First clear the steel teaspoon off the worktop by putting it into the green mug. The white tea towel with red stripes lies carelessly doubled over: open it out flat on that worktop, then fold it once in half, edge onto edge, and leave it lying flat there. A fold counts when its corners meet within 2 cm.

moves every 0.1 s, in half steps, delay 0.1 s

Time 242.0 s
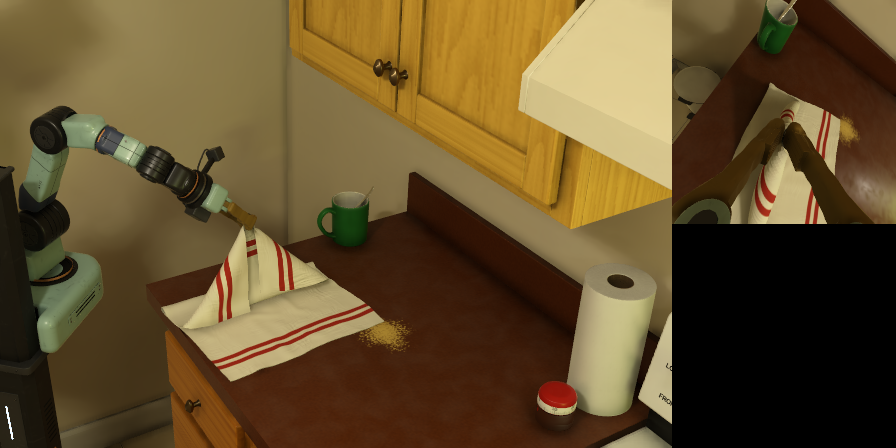C530 R463727647566567535565474429002e379681645

R456504567487458482500
R456510565487458482500
R458518566487458482500
R461524565486458484500
R462528564485458486500
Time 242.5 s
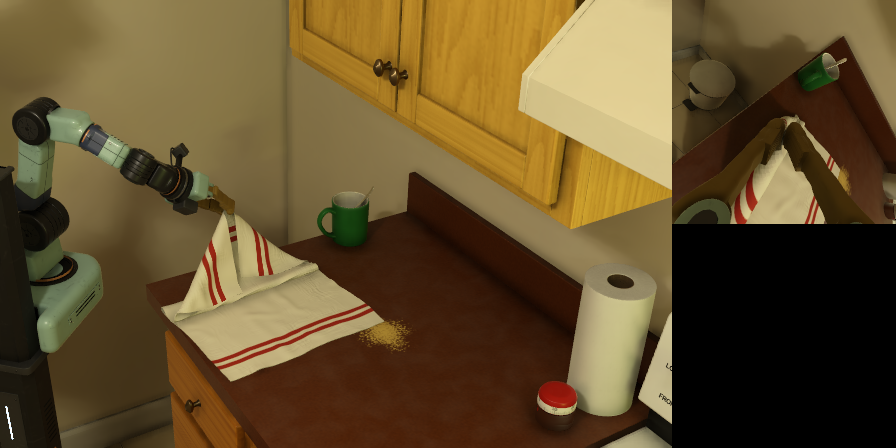C530 R451730665560562551580454461002e370678649

R462534564485458486500
R462544564486458484500
R463552562486458484500
R465558556486460484500
R469562554487462485500
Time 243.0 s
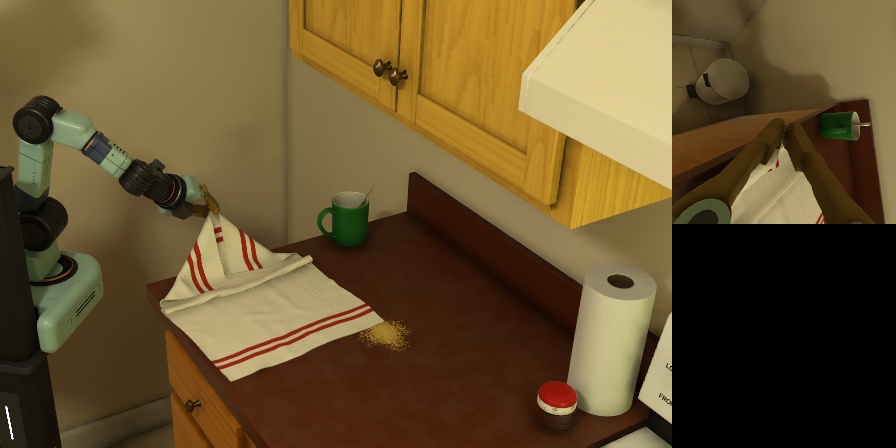C530 R441741682548562562579439499002e370678651

R472558547491466487500
R475554541492472489500
R479554534494476490500
R481556529494478490500
R485554522495482491500
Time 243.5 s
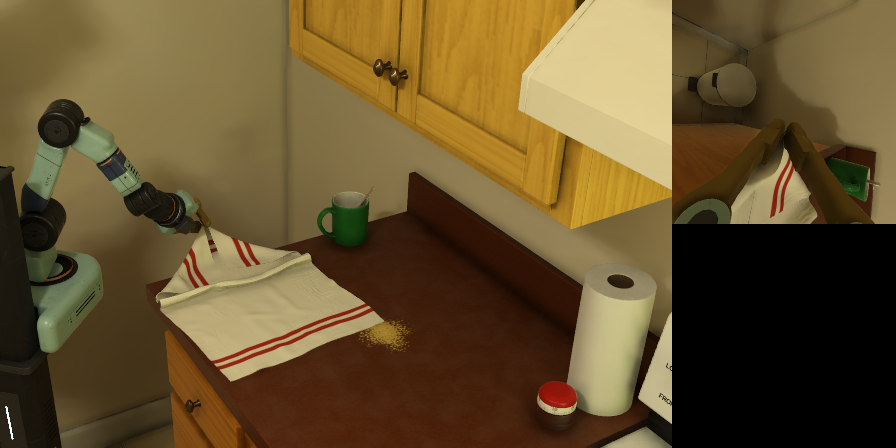C530 R435757693538562569568431524002e379680652

R491548513495486493500
R496528504
R497510501
hold
hold
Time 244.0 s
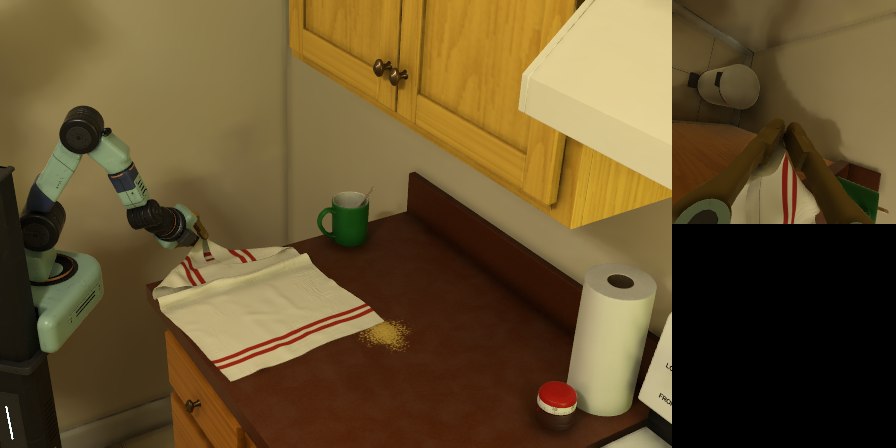C530 R433765696535562570563429532002e388684653

hold
R502500501500500500540
R500498500500500500540
R500498500500500500540
R500500500500500500540
R500502500500500500540
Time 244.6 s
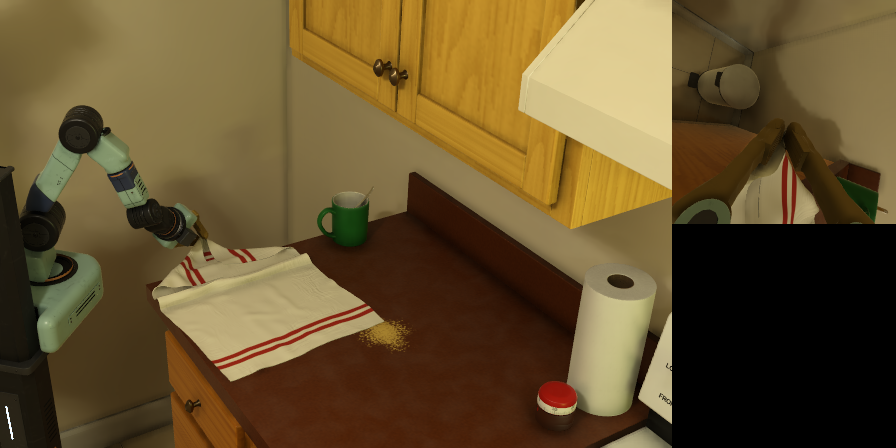C530 R433765696535562570563429532002e388684653

R500500500500500500537
hold
hold
hold
hold
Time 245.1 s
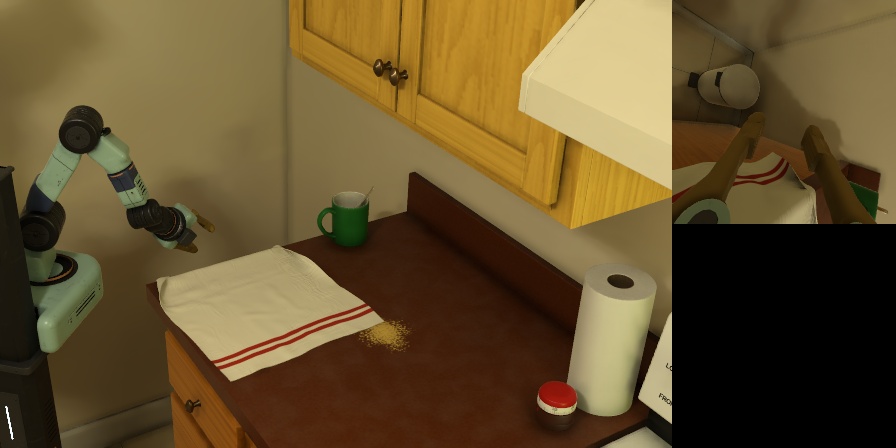C530 R433765696535562570563429532045e388684653

hold
hold
hold
hold
hold
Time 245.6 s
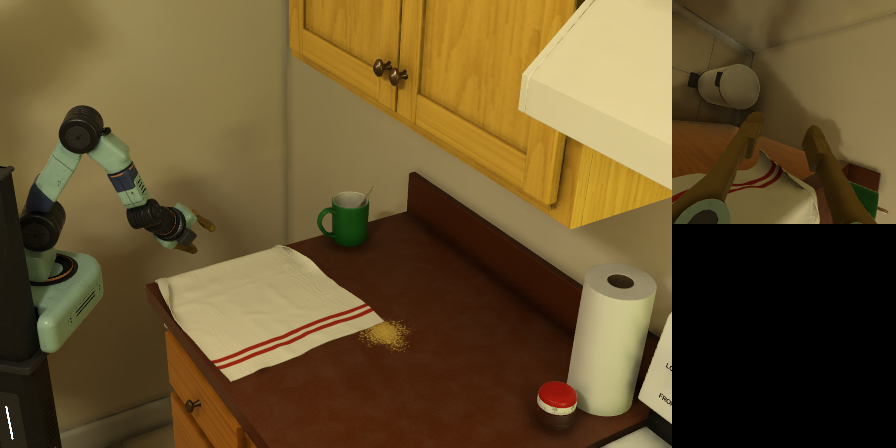C530 R433765696535562570563429532045e388684653

hold
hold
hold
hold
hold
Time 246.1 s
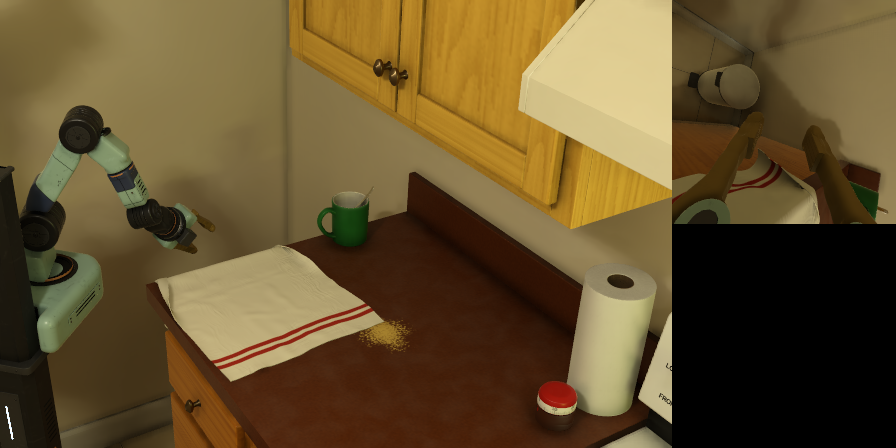C530 R433765696535562570563429532045e388684653

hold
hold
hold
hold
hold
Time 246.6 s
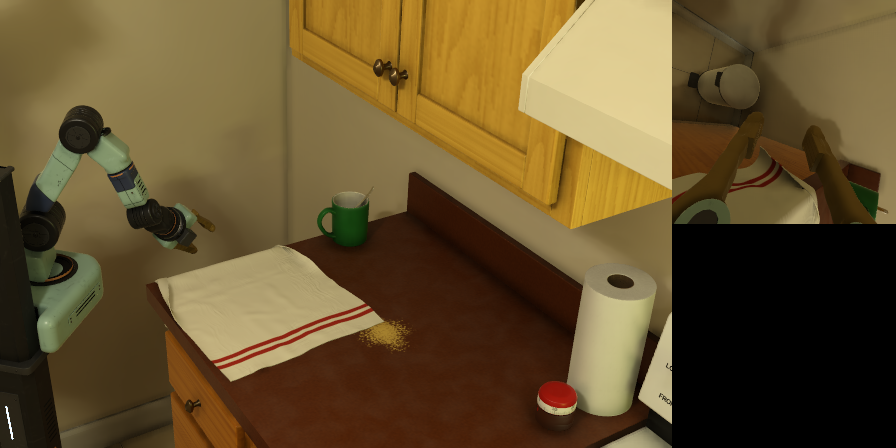C530 R433765696535562570563429532045e388684653

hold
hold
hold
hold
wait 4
R486478506500500500505
